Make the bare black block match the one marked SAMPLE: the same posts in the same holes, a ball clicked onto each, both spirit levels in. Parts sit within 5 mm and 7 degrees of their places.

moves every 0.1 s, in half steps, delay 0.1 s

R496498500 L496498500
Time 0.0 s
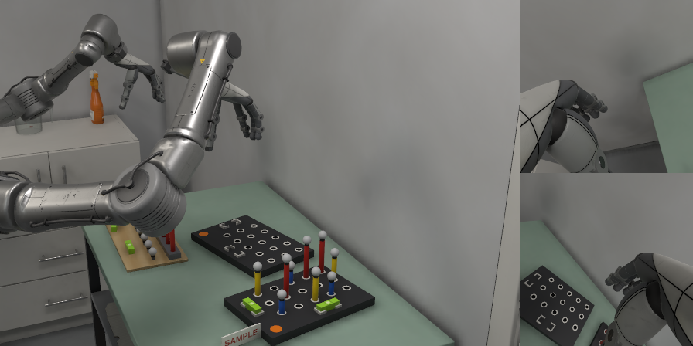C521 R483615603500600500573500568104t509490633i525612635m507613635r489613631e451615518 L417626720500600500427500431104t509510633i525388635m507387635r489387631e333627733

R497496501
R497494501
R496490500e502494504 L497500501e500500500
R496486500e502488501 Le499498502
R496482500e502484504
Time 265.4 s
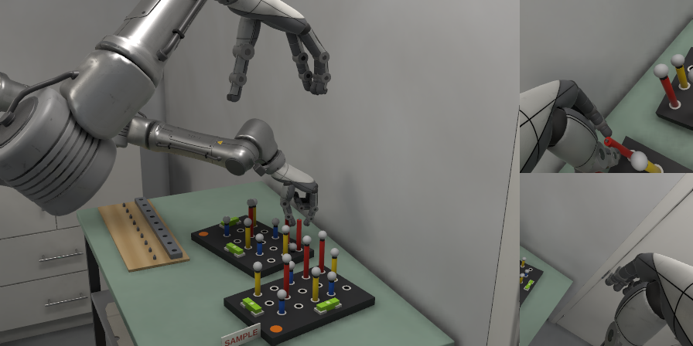C521 R504558483500600500592500539104t509490633i525612635m507613635r489613631e444557413 L524674624500600500400500491007t516466635i517433636m507453580r489456571e410617637

Lt501495500i501506500
Lt500499499i500502499
Lt501493498i501507498m500500499r500500499
Lt501488496i502512496m500500496r500500497
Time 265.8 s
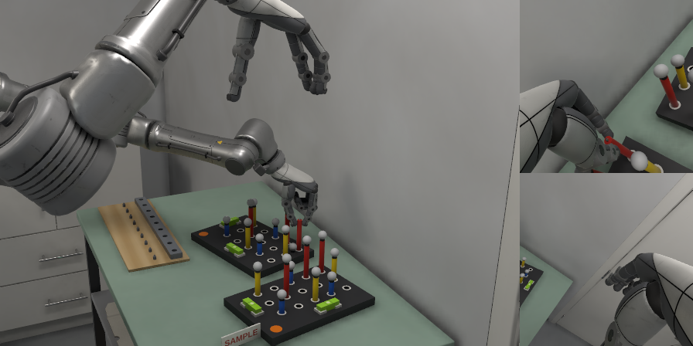C521 R504558483500600500592500539104t509490633i525612635m507613635r489613631e444557413 L524674624500600500400500491002t516462635i517437636m507453580r489456571e410617637

Lt501485495i502514495
L496496500t501486495m500500497r500500497
L496482500t501485495i502514495m500500497r500500497
L496464502500502500500t501487496i502512496m500500497r500500497
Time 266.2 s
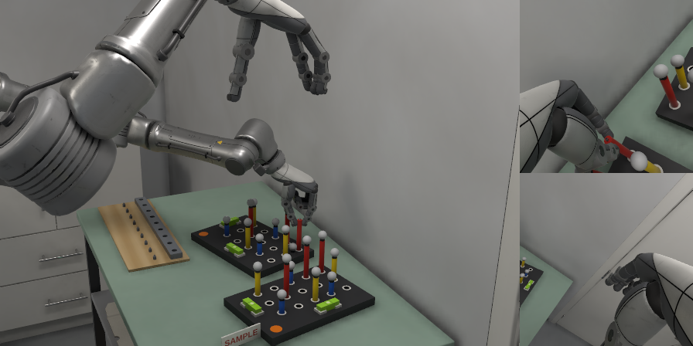C521 R504558483500600500592500539104t509490633i525612635m507613635r489613631e444557413 L523674624500600500400500491000t517461634i517438635m507452576r489456568e410617637

L496440502t500492498i501508498m500500497r500500497
L494420499500506500500t500493498i501506498m500500497r500499497
L486412492500512500500t500493498i501508498m500500497r500499497e503456525
L475416483500516500500t501491497i502509497m500500497e497458531
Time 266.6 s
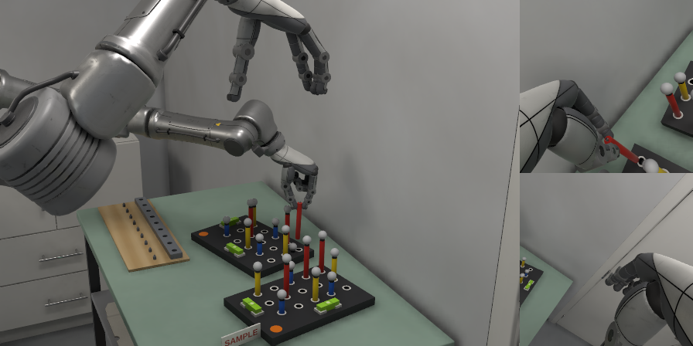C521 R504558483500600500592500539104t509490633i525612635m507613635r489613631e444557413 L523661624500600500400500494000t517462634i517438636m507452572r489456564e410613641

L459442470499518502500t501489497i502511496m500500497r500499498
L450476460499518502500t501488496i502512495m500499497
L444518454499518502500t501486496i502513495r500499498
L444548454499520502500t501485495i502514495
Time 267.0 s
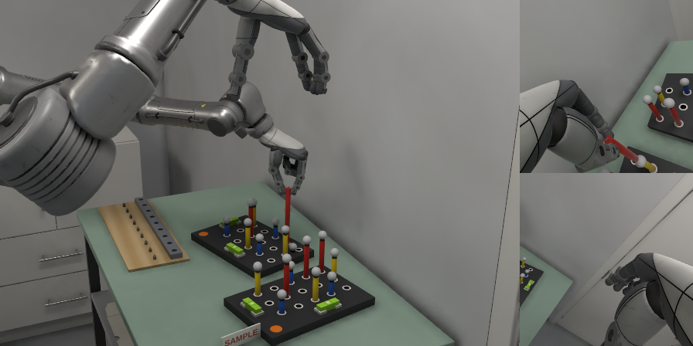C521 R504558483500600500592500539104t509490633i525612635m507613635r489613631e444557413 L515651617501600501400501507000t517462634i517439635m507452569r489454561e407608649

L454574465499520502500t501485495r500499499
L473572479497518501500t501485495
L485556491t501487496i502512496
L492534498499504502500t501489497i502510497
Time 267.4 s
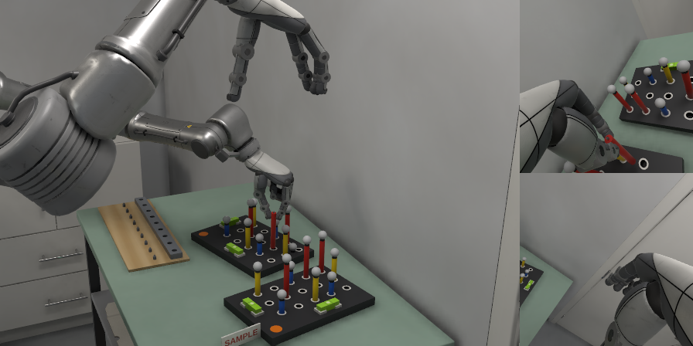C521 R504558483500600500592500539104t509490633i525612635m507613635r489613631e445557414 L508664611500600500402500519000t517461634i517439635m507451568r489454560e401617650

L496514500500502500500t500493498i501506498
Lt500494498m500500501r500500501
Lm500501501r500501502
Lt500493498m500501502
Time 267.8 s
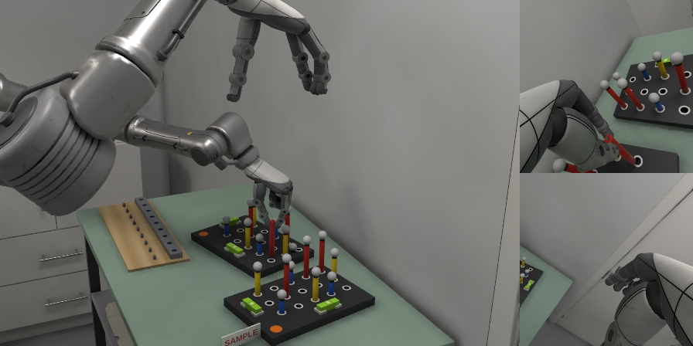C521 R504558483500600500592500539104t509490633i525612635m507613635r489613631e444557413 L507668610500600500402500521001t517461634i517438636m507451568r489453560e400619650

hold
hold
L494500506488500497500
L491500511479500496500
L491500511483500497500t500492498i501508498
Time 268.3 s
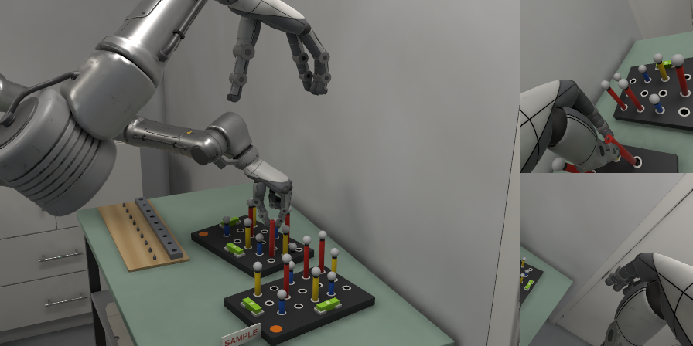C521 R504558483500600500592500539104t509490633i525612635m507613635r489613631e444557414 L507668610501600497402501521000t517462634i517438636m507452570r489454562e399619650

Lt500493498i501507498
Lt500493498
Lt500493498
Lt500493498
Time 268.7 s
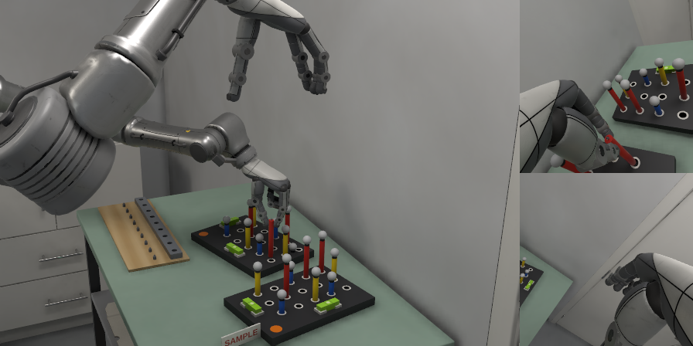C521 R504558484500600500592500539104t509490633i525612635m507613635r489613631e444557413 L506669611502599490402504521000t517462634i517438636m507452570r489454562e397620652

L497504501
L498508499
L498510499
L501510498
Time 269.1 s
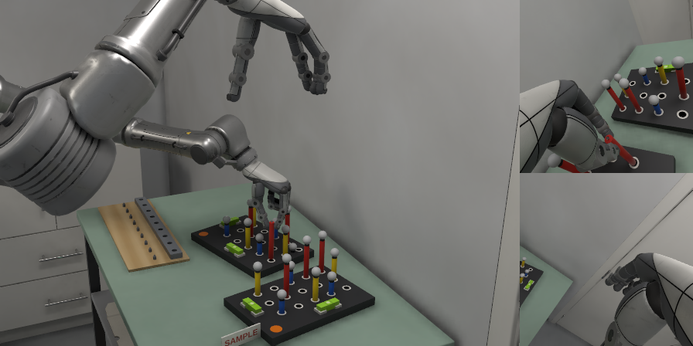C521 R504558484500600500592500539104t509490633i525612635m507613635r489613631e444557413 L507670611502599490402504521000t517462634i517438636m507452570r489454562e397621651

L498510499
L498508499
L497506501
L497504501
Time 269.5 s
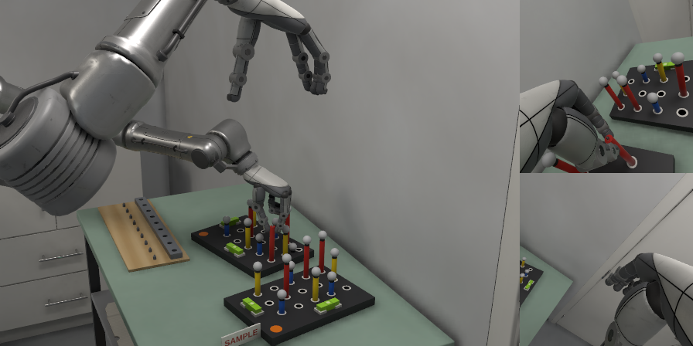C521 R504558483500600500592500539104t509490633i525612635m507613635r489613631e444557413 L507672611502599490402504521000t517462634i517438636m507452570r489454562e397622651

L496502502
L497500501
L497500501
L497502501
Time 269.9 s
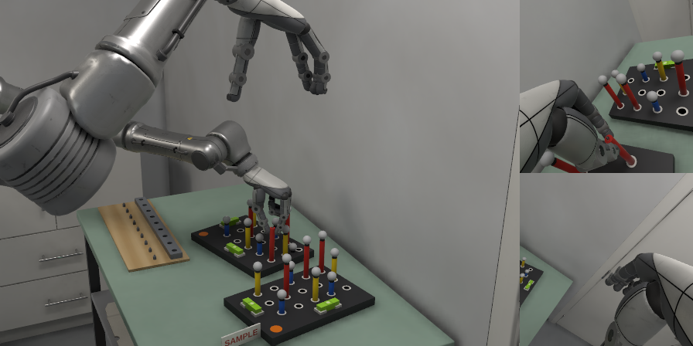C521 R504558483500600500592500539104t509490633i525612635m507613635r489613631e444557413 L507673611502599490402504521000t517462634i517438636m507452570r489454562e397623650

L496504502
L496506502
L497508501e505498496
L497508501
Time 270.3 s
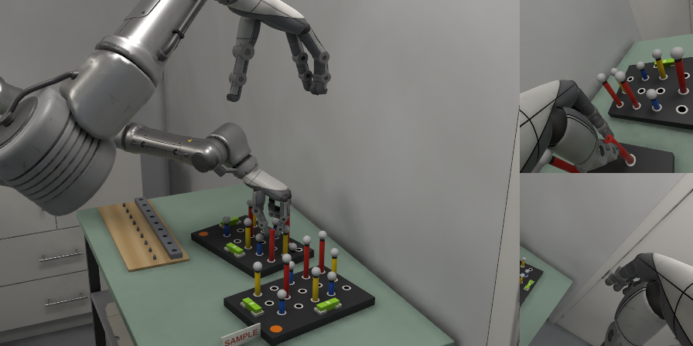C521 R504558483500600500592500539104t509490633i525612635m507613635r489613631e444557413 L507674611502599490402504521000t517462634i517438636m507452570r489454562e397623650

Lt500492498i501508498
Lt500491497i501509497m500500499
Lt501490497i502511496r500499499
Lt501488496i502512495m500499498
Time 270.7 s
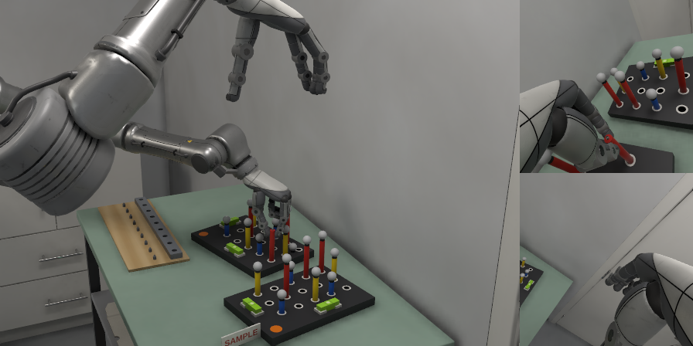C521 R504558483500600500592500539104t509490633i525612635m507613635r489613631e445557414 L507675611502599490402504521000t517461634i517438636m507452570r489454562e397623650

Lt501486495i502513495
L495504501t501485495i502514495r500500499
L492504502t501486495
Lt501486496
Lt501486496
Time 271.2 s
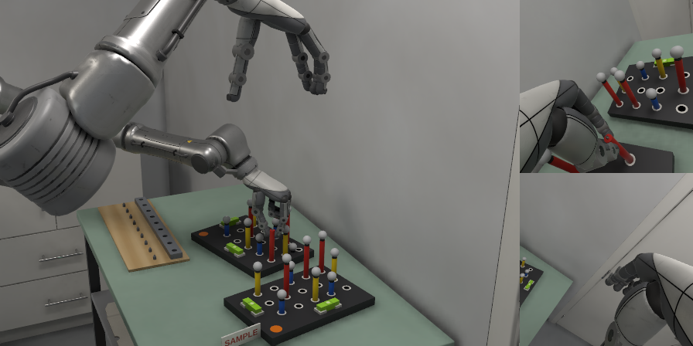C521 R504558483500600500592500539104t509490633i525612635m507613635r489613631e445557414 L507675611502599490402504521000t517461634i517438635m507451568r489454560e397623650

Lt501486496
Lt501486496
Lt501490497i502510497
L496506502t500497499i500503499
Lt500501500i500499500
hold
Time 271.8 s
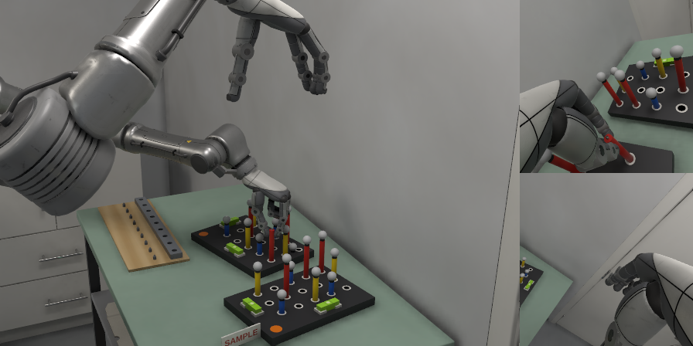C521 R504558483500600500592500539104t509490633i525612635m507613635r489613631e445557414 L507675611502599490402504521001t517461634i517438636m507451568r489454560e397623650

L496500500t500501500i500499500
L496494500t500501500i500499500
L496488500t499503500i499497500
L497476501t499507500i499493500m500500502r500501504
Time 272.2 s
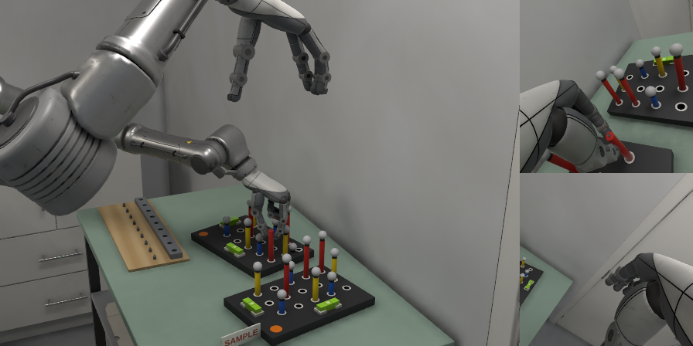C521 R504558483500600500592500539104t509490633i525612635m507613635r489613631e445557414 L506676611502599490402504521003t516463634i517437636m507451568r489454560e397623651

L502462504503504499500t499507500i499492500m500502507r500501506
L517450515506510501500m500501505r500501506
L534450528509514501500t500503500m499501507r500501506
L552470541511518502500m499500506r500502505
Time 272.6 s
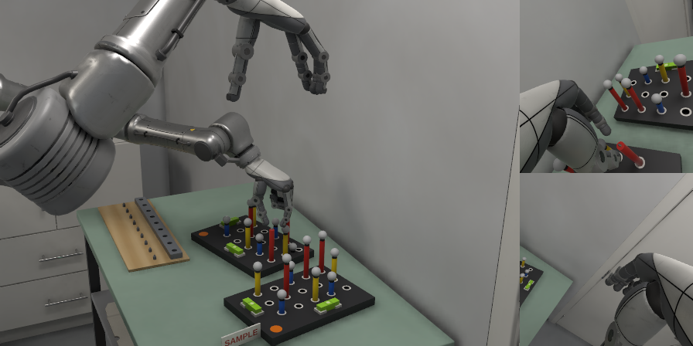C521 R504558483500600500592500539104t509490633i525612635m507613635r489613631e444557413 L508669612501600492403503524013t515470634i516429636m507453573r489455566e399618651

L557496544511518502500
L541520532509514501500
L520540517505508499500m500500502r500500501
L505558508m500500501
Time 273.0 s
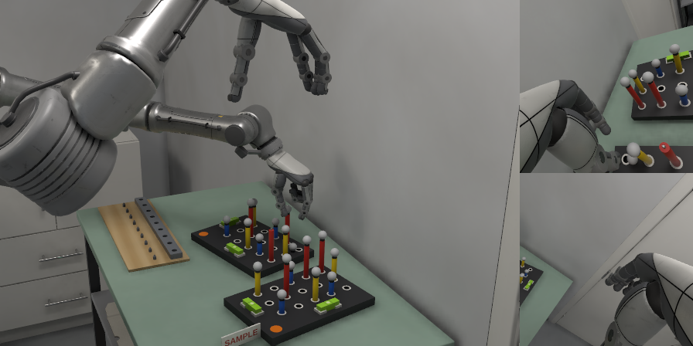C521 R504558483500600500592500539104t509490633i525612635m507613635r489613631e444557413 L520669621499600499407500537014t515471634i516428636m506453579r489457571e409610644

L497564505
L495554501501500498500
L496534500
L496514500
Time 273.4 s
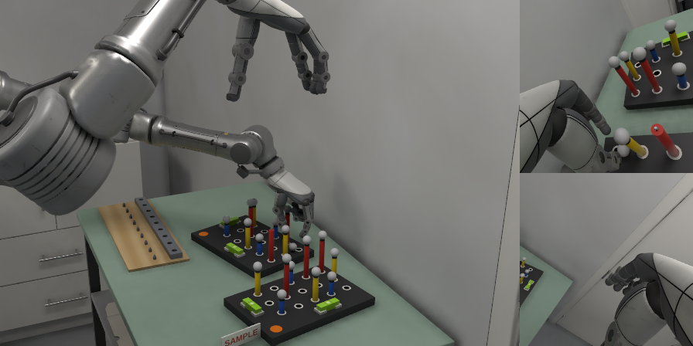C521 R504558484500600500592500539104t509490633i525612635m507613635r489613631e444557413 L520680622500600499407500537014t515471634i516428636m507453580r489457571e411615639

hold
L496498500
hold
L496502500
L496516500500502500500
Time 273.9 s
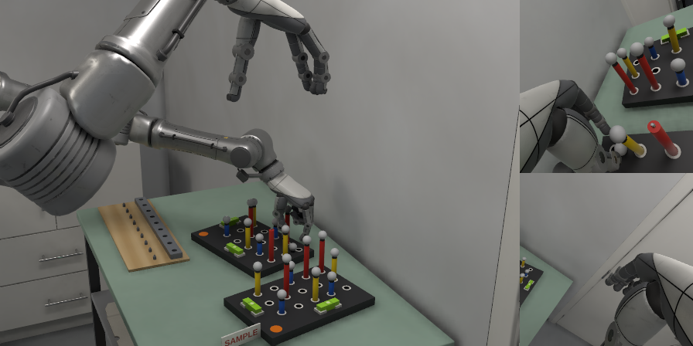C521 R504558483500600500592500539104t509490633i525612635m507613635r489613631e444557413 L520682622500600500407500537014t515471634i516428636m507453580r489457571e411616638

L495528501500504500500
L495528501
L495520501
L496508500
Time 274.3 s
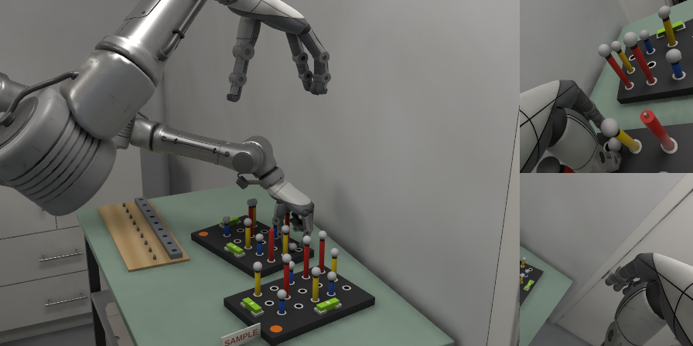C521 R504558483500600500592500539104t509490633i525612635m507613635r489613631e444557413 L520687622500600500408500539014t515471634i516428636m507453580r489457571e411618635

L496500500
hold
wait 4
L495494501
hold
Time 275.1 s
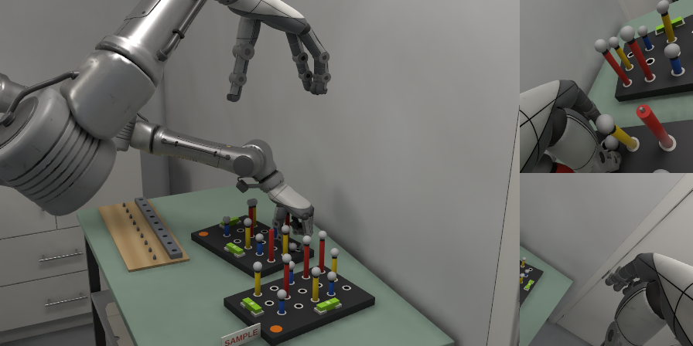C521 R504558483500600500592500539104t509490633i525612635m507613635r489613631e444557413 L520689622500600500408500539014t515471634i516428636m507453580r489457571e412618634

hold
L496498500
Lt500499500i500501500
Lt501496500i500505500
L496498500t501495500i500506500
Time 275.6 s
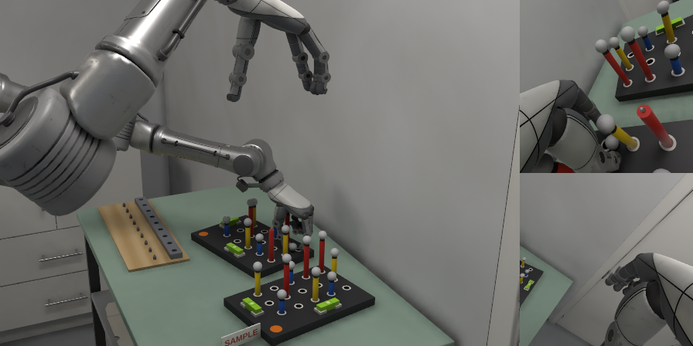C521 R504558483500600500592500539104t509490633i525612635m507613635r489613631e444557413 L520688622500600500408500539014t515471634i516428636m507453580r489457571e412618635

Lt501495500i501506500
Lt501496500i501506500
Lt500498500i500502500
Lt500496499i500506498r500500499
